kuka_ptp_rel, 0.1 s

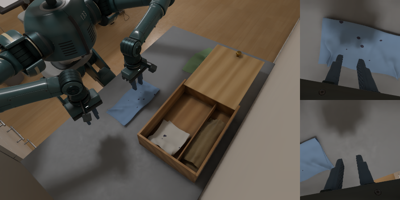R joints 118 52 -111 118 -74 84 73, 393 -210 109, -1 1 -100, -21 -98 0, 26. L joints 105 22 -102 106 -78 80 81, 398 41 70, 0 1 -100, 0 -100 -1, 30. Torso joints 259. Base. Camera 833 -355 739, -40 43 -80, 79 62 -6

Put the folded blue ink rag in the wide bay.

R: PTP_REL {A1 0.79, A2 0.10, A3 -0.82, A4 -0.47, A5 0.38, A6 -0.15, A7 2.02}
L: PTP_REL {A1 -0.14, A2 -0.69, A3 0.13, A4 -0.81, A5 -0.09, A6 -0.13, A7 -0.08}
